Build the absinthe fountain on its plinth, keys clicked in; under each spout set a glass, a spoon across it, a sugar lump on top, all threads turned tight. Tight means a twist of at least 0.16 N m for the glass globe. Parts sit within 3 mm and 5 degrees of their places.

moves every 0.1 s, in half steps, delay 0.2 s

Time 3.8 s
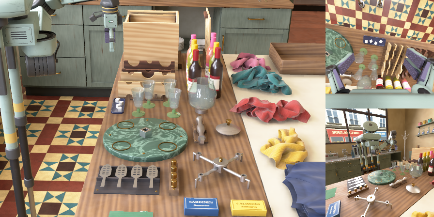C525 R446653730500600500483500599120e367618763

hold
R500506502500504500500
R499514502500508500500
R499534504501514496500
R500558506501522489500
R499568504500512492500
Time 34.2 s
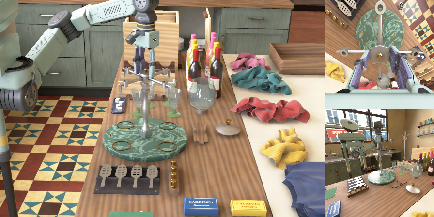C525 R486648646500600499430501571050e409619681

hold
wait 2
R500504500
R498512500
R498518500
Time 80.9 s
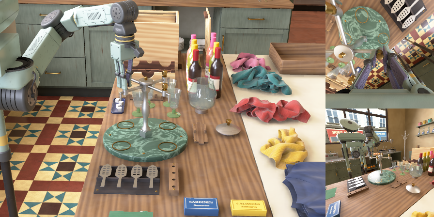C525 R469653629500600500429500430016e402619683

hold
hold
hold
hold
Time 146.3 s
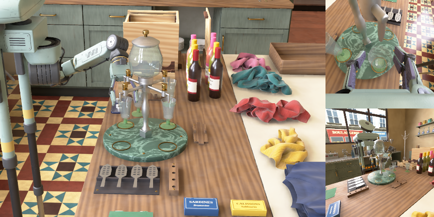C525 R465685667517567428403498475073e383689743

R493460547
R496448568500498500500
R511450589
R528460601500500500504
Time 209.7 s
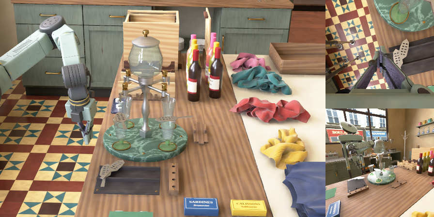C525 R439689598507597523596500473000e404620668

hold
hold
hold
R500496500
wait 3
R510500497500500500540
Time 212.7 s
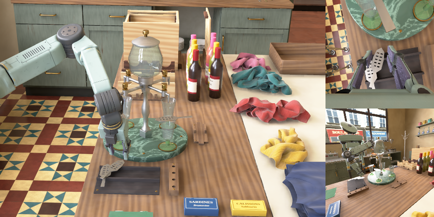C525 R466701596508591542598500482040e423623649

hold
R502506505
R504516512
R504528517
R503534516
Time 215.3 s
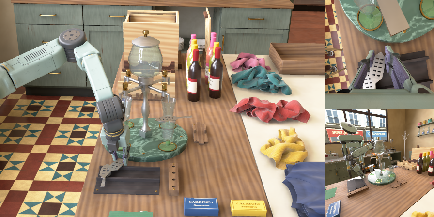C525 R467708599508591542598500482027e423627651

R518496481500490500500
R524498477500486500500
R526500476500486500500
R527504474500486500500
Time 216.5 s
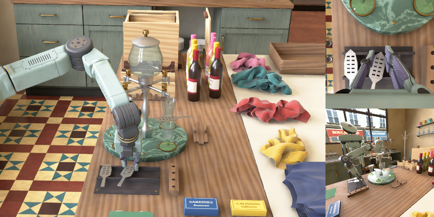C525 R476709590501590543600500498027e431631639

R500500500500498500500
hold
hold
R500502500
R500504500500500500510
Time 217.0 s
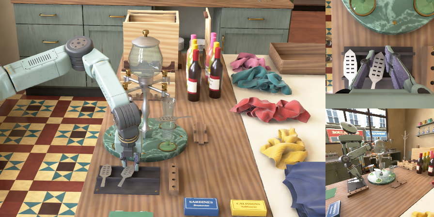C525 R476709590501590543600500499027e431631639

hold
hold
R498504499
hold
hold
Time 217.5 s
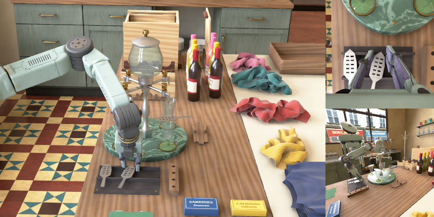C525 R476709590501590543600500499037e431631639

R500492500
R499478497499502502500
R500452489496506500500
R497436475494510500500
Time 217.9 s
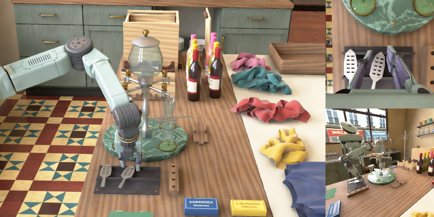C525 R476707590500591543600500499037e431630639

R492436448498510499500
R488454425504508500491
R484484413499510502500
R479512415489512502500
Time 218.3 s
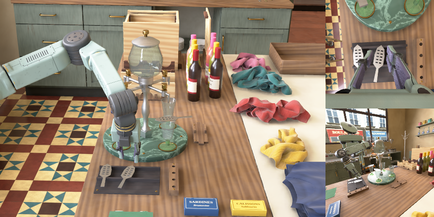C525 R474695580504591541600500492037e431624634

R481526437482514502500
R487528461480516503500
R494522481484514503500
R498514493490510503500
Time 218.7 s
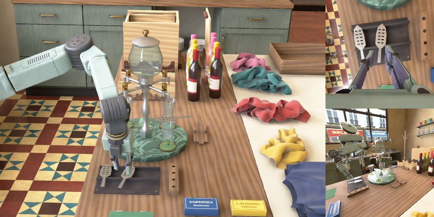C525 R471699566506595531598500482028e434627630

R499506497
hold
hold
hold
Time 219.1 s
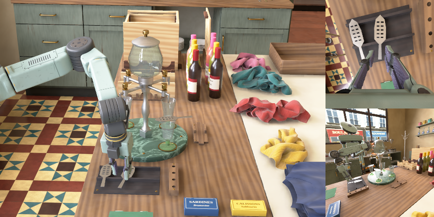C525 R470701565506596527597500478028e434629632

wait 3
R501510498
R503520499
R502536501
R502546501e507530503
R500542500
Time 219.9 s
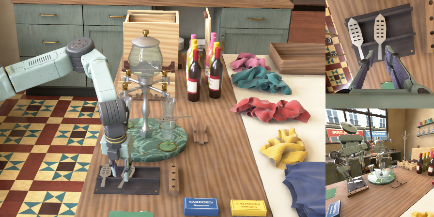C525 R471704565506596527598500478028e434631631

R500526500
R498512499
hold
R500502500
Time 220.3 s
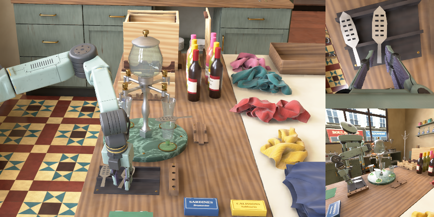C525 R471711565506596527598500478028e435635631

R500502500498500499472
hold
hold
hold
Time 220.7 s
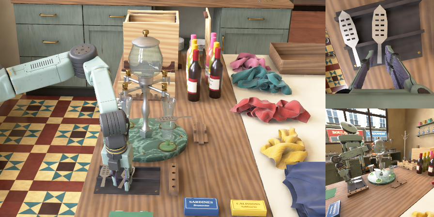C525 R471711565507596526598499478025e435635632

hold
hold
hold
hold
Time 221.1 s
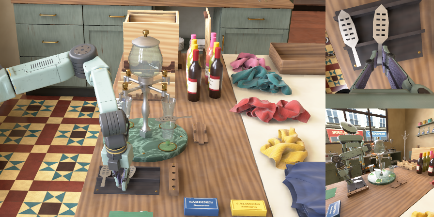C525 R471711565506596526598500478010e435635632

hold
hold
R499488502500504500500
R494476504500510500500
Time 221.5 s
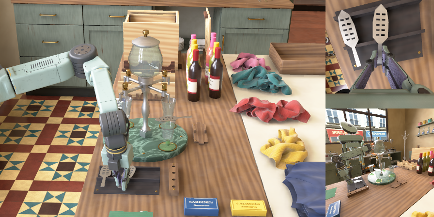C525 R471711565506596526598500478009e435635632

R475462516497526501500
R452452531495544502500
R435446548494556504500
R424444559493560506500
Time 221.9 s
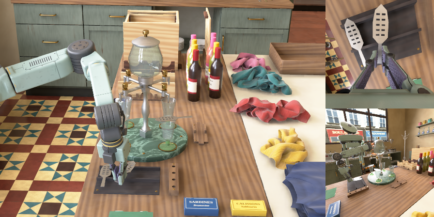C525 R466704568510597523592499461009e431630639

R420448564493558506500
R420450570495556507500
R423454574497554507500e409506598
R424458576497554507500e402520595
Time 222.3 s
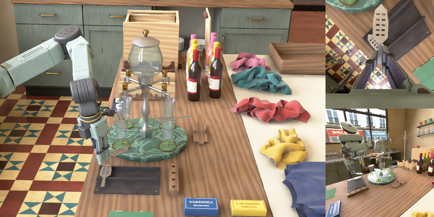C525 R449693581516598513568499426009e415625660

R428460584497552507500e391528591
R433462586499550508500e387536583
R438466590500550506500
R443468594500550504500
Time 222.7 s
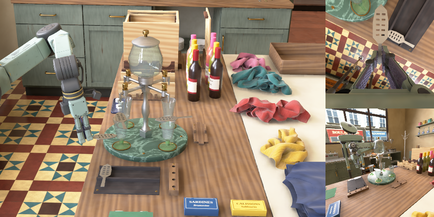C525 R434684598515599505535499406009e392631679

R449470601500548504500e364542549
R458474604500546504500e356526535
R469476610501546503500e356514520
R482480611501544503500e369504508
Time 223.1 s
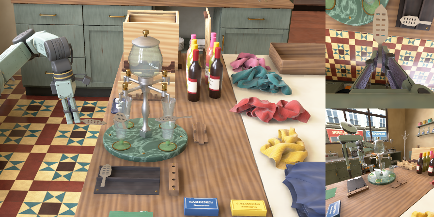C525 R424678619514599500501499400009e364640690

R495482614500544500500e392504498
R511486613501542498500e417496492
R528488613500538496500e455506494
R543492606500536496500e482500497
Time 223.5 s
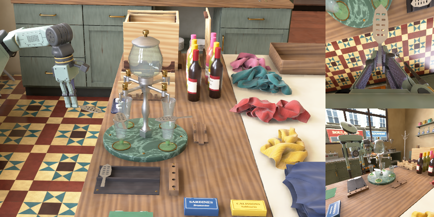C525 R422674642513599495469499405009e341641690

R561496600500534496500e511490500
R570496591500530496500e533494504
R583498581500528494500
R591500575498526493500
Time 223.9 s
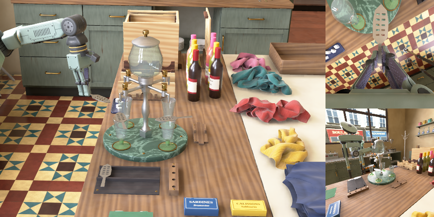C525 R433673663514599490447499415009e341641690

R600502564498524495500
R604502554498524495500
R609502546498524493500
R611502540500522494500
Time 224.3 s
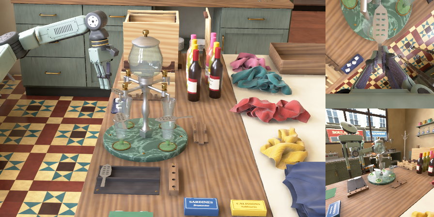C525 R453673677514598484432498426009e359642691

R612504532500522496500
R617504525500524496500
R618508517498528495500
R615510507500532496500
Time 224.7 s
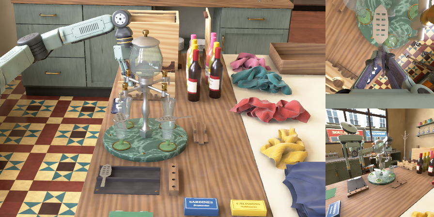C525 R476673685514597480421499439009e382642686

R604516497499534497500
R588520488501536498500
R564522484501532498500
R539520481501526498500
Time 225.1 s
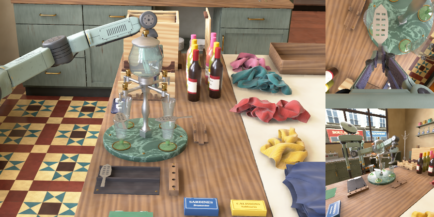C525 R497676686510596474408499460009e408640671

R520512486503516499500
hold
hold
hold
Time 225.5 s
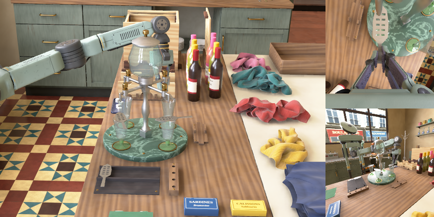C525 R502679683507596474404499473009e417639663

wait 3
R503504497498500499500
R507508494
R504514495
R501516498
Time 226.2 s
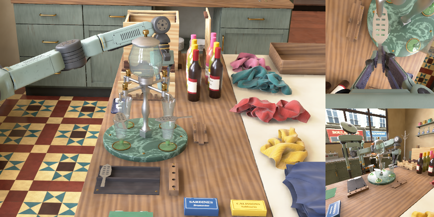C525 R503680683507596473404500472009e418640662

R499512502
hold
R501500498
hold
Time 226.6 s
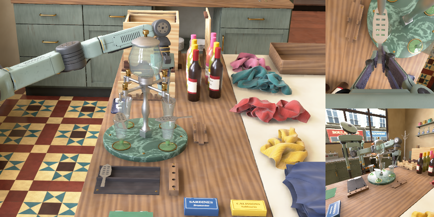C525 R503682683507596473404500472009e417641663

R500500500500500500515
hold
hold
hold
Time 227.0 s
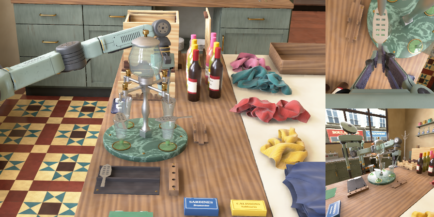C525 R503682683507596473404500472013e417641663

hold
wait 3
R499488504
R495474509500494500500
R483464517502474501500
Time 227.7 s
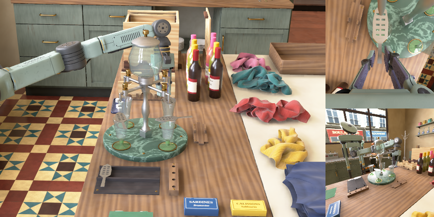C525 R503682683507596473404500472024e417641663

R468466528502452501500
R441476538502440501500
R416488541502436501503
R399504536503436503500
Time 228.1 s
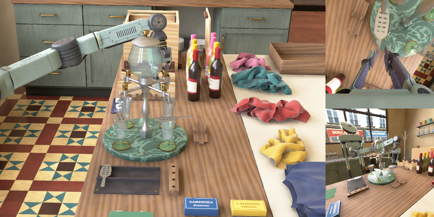C525 R498676687513596477413500451024e405639674

R393516524503440503500
R388528509502442505500
R386534495500442504500
R391536476500444506500
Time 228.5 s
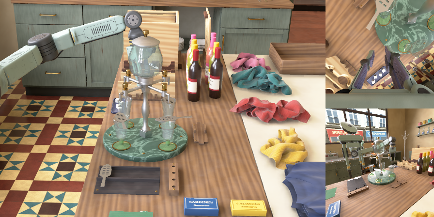C525 R477677693520597488443501418027e376642688

R400536458500446506500e394516513
R408534437498446506500
R420530423499446504500
R433528411499448504500
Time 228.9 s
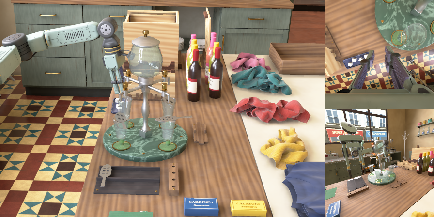C525 R455684687520598497480501402027e352645692

R446524400499450504500
R459520395497454501500
R468516392497456501500
R477512386499456502500
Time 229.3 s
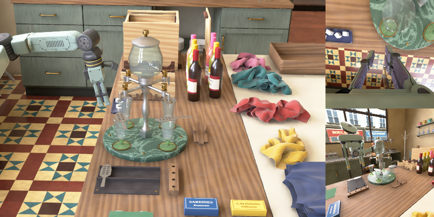C525 R442689668519598504517501402027e344642691

R486508384499456502500
R494506380498458499500
R499502384498460499500e595466487
R505500384500460500500e614462477
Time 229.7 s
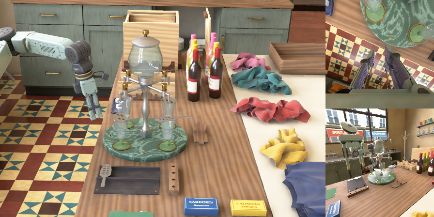C525 R437692644517598510548501412027e356635690

R512500385501460498500e625456464
R514498383501460498500e631454449
R519496387501460498500e631464436
R524496387501458498500e638494428
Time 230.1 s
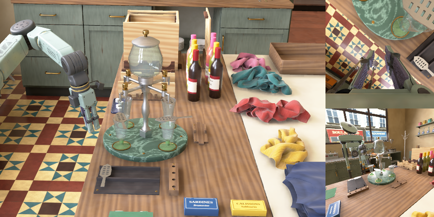C525 R439692619515598515570501429027e381625682

R528496387501458498500e634502418
R532496388501458496500e620490404
R534498389503456497500
R539502391503456497500
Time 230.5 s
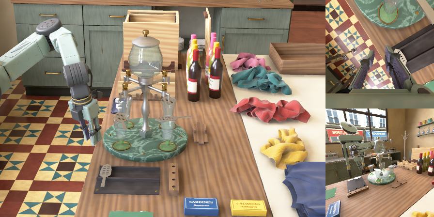C525 R444691596510597520588501453027e409623665

R542510396503456499500
R540528410503456499500
R536544428503462499500
R524546460503476499500
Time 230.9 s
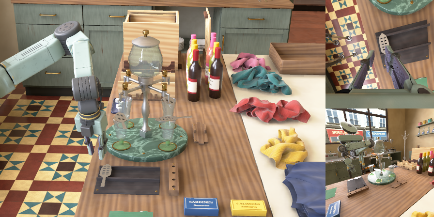C525 R452692573504596526599501484027e427621641

R511538483501488498500
R503520497
hold
R500500500
